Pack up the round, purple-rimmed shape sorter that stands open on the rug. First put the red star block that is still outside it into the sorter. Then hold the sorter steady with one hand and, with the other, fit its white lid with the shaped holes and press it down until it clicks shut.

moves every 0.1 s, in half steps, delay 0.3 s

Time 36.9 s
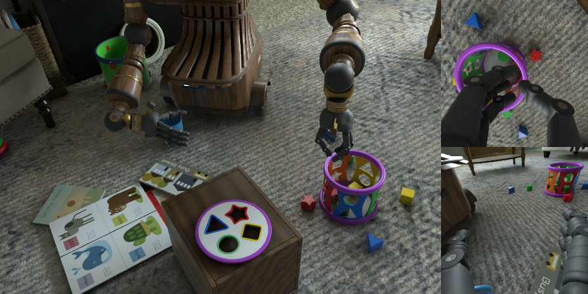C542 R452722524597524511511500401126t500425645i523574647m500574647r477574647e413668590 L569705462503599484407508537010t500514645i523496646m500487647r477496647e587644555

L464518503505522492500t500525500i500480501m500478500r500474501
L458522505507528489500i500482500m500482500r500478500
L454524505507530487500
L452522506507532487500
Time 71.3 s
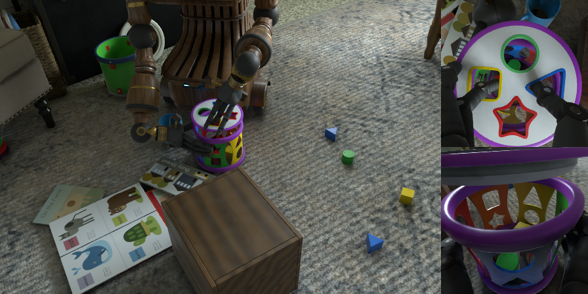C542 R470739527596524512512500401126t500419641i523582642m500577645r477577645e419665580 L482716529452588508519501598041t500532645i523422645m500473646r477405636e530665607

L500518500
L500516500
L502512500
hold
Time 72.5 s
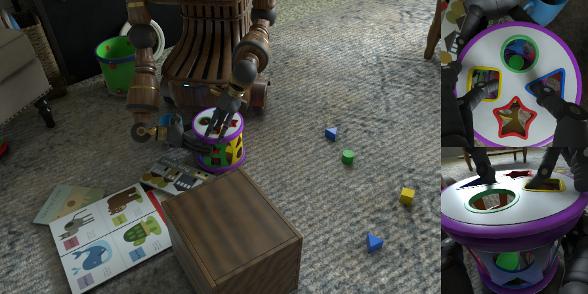C542 R470739527596524512512500401126t500419641i523582642m500577645r477577645e419665580 L482724528456589507520502598042t500532645i523421644m500473646r477405635e529665607

Lm500496500r500496496
Lt500502500
L500500500
L500492500t500499500
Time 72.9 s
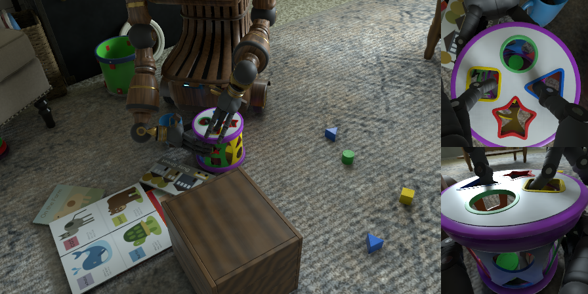C542 R470739527596524512512500401126t500419641i523582642m500577645r477577645e419665580 L482724528455589507520502598051t500535644i523402633m500467646r477401632e529665607

L500482500
L500478498
L500480500
L500490500
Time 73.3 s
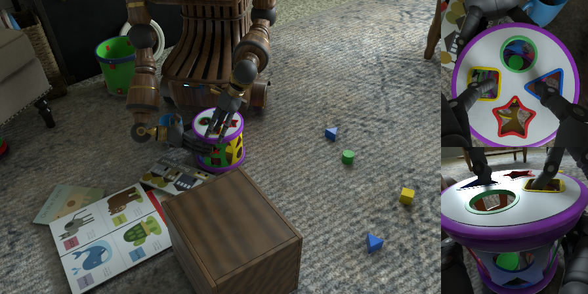C542 R470739527596524512512500401126t500419641i523582642m500577645r477577645e419665580 L482723528455589507520502598056t500538645i523398629m500464646r477398629e529665607

hold
hold
Lt500496500m500504500
Lt500488500m500512500
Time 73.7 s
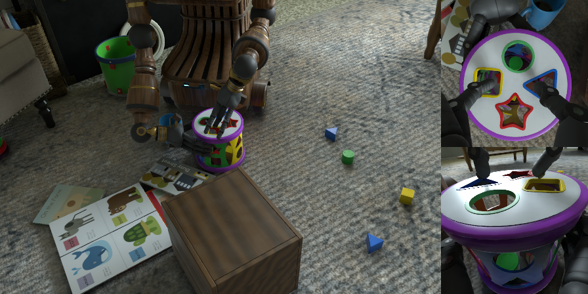C542 R470739527596524512512500401126t500419641i523582642m500577645r477577645e419665580 L482719528455589507519502598056t500537645i523398629m500464646r477398629e528665607

L500502500500500502500t500488500
L500502502t500488500m500512500
L502504502502500502500t500488500m500512500
Lt500488500m500512500
L502502502502500502500t500497499m500503499
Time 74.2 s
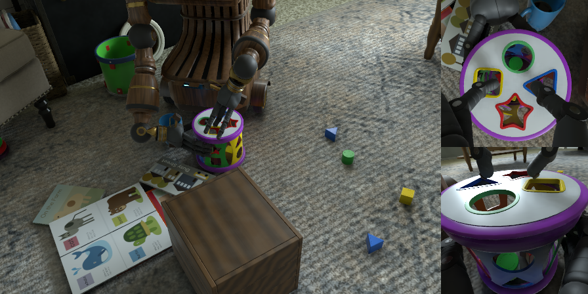C542 R470739527596524512512500401126t500419641i523582642m500577645r477577645e419665580 L482719528455589507520502598040t500530645i523398629m500472646r477398629e529665607

Lt500490497i500503503m500513495r500503502
L500502502500500502500t500497500i500500499m500502500r500499500
L500502500500500502500t500491497i500502502m500512496r500502502
Lt500500501i500499499m500497502r500498499
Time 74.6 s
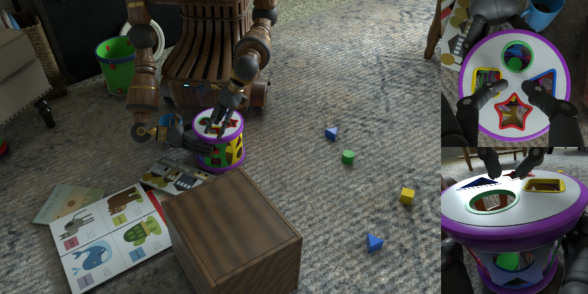C542 R470739527596524512512500401126t500419641i523582642m500577645r477577645e419665580 L483719528454588508520501598017t500519645i523398629m500484646r477398629e530665607

L500502500t500497499i500498498m500503499r500501501
L500502502502500502500t500491497i500501500m500512495r500505504
L502504502t500500501i500498498m500500501r500501500
L502508500t500495498i500499499m500508497r500503502
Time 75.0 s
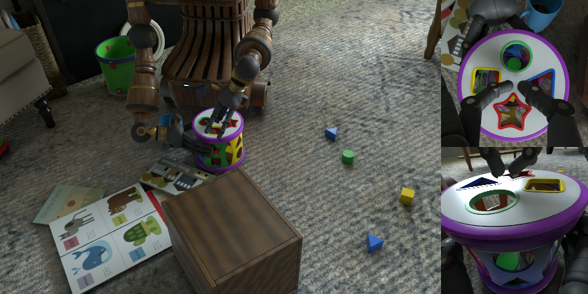C542 R470739527596524512512500401126t500419641i523582642m500577645r477577645e419665580 L483719529453588509519501598005t500513643i523400632m500491644r477398630e531665606

L500512500t500503502i500495496m500495503r500497497
L500514500t500503502m500494503r500497498
L500516500
L500518500i500497497r500498499
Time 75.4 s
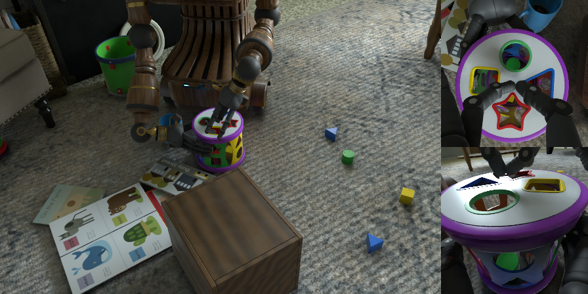C542 R470739527596524512512500401126t500419641i523582642m500577645r477577645e419665580 L483720529452587510519500598000t500511643i523402633m500494644r477401631e532665606

L500522500t500503502
Lt500504502
Li500497497m500497501
Lt500505502
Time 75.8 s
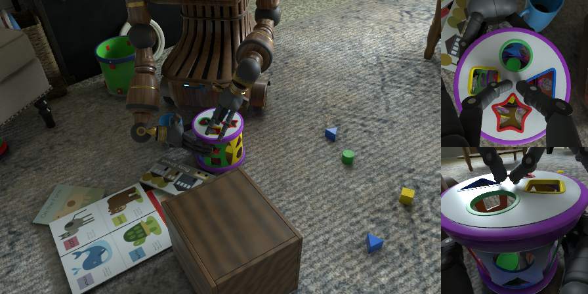C542 R470739527596524512512500401126t500419641i523582642m500577645r477577645e419664579 L483721529452587510519500598003t500511644i523399631m500490646r477397629e533665606

Lt500505503m500496501
Lm500496502
Lt500506504m500495502
Rt500505503i500498501r500495502 L500520502498500498500t500512504m500490502
Rt500502501i500499500m500499500r500498501 L502516504494500498500t500523503m500479501
Rt500499500i500501500m500501500r500501500 L506512506490500501500t500529502m500468500
Rt500498498i500503498m500503498r500502498 L513506507488500501500t500540500m500464497
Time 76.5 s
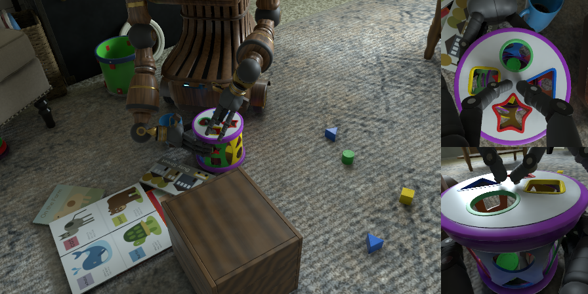C542 R470739527596524512512500401126t500419641i523582642m500577645r477577645e419665579 L483721528452587510519500598004t500512643i523400631m500490646r477397629e533666605

Rt500497498i500504498m500504498r500503498 L515500507488502501500t500541499m500481499
Rt500496497i500505497m500505497r500505497 L508492501488500503500t500521498m500497500
R498502498t500488491i500511492m500513491r500514490 L504494502490500503500t500500499m500507501
R488494497t500482485i500517488m500522485r500522485 L498508502t500490501
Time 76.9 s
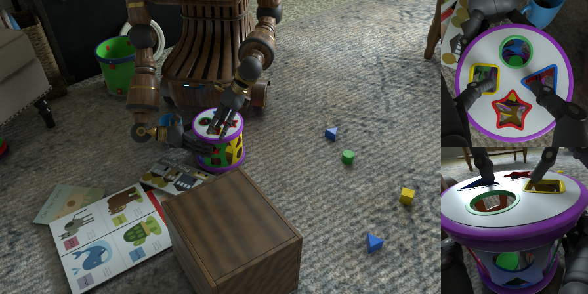C542 R470739527596524512512500401126t500417640i523584641m500579644r477578644e419665580 L484721529451587504520507598063t500538646i523400631m500457646r477397629e534664609

R474482496 L490518499t500489501
R455466493 L488524499
R443456492 L488526501t500496500
R443454492r500503498 L488524501
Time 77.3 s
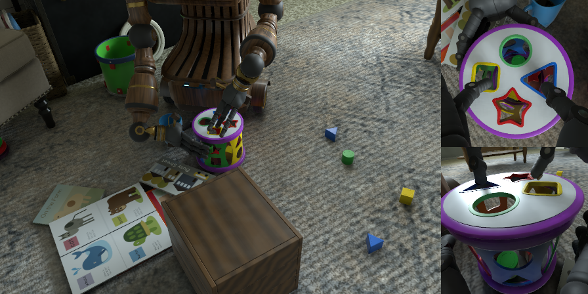C542 R469737526596524512512500401126t500406632i523597633m500594634r477594634e419665581 L485721529450587499520512597068t500546645i523400631m500460647r477397629e536663612

R447456494 L488522501
R460466495 Lt500499500
R472480498 L498506500
R488492499
